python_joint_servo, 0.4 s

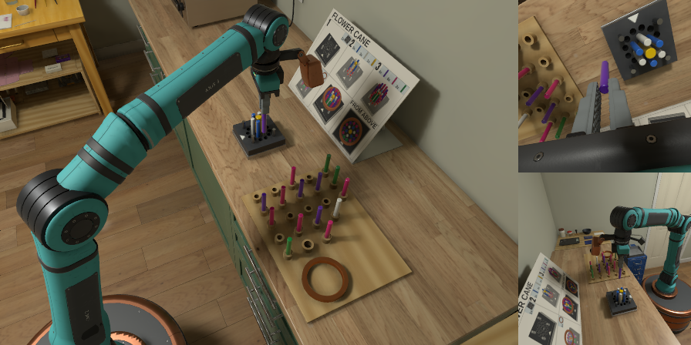R joints -33 11 70 0 99 33, 643 383 205, 0 0 -100, 0 100 0, 11. Camera 444 -363 861, 15 62 -77, 97 -24 0
arm.servo_j([-0.583, 0.193, 1.225, -0.004, 1.720, 0.581])
arm.gripper.move(0.011)

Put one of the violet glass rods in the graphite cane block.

arm.servo_j([-0.629, 0.239, 1.170, 0.002, 1.727, 0.629])
arm.gripper.move(0.000)
